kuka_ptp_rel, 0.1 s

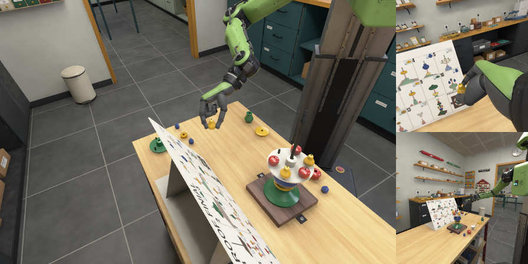R joints -21 58 116 -59 133, 466 -445 944, 68 15 -72, 22 -97 1, 8, tips 15 31 124, 15 65 125, 6 44 63, -10 42 56. Torso joints 758. Camera 975 -286 1403, -68 -28 -67, -31 95 -8

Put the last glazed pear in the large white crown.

PTP_REL {A1 2.06, A2 -3.87, A3 2.22, A4 -2.13, A5 -5.25}
GRIP(0.0)
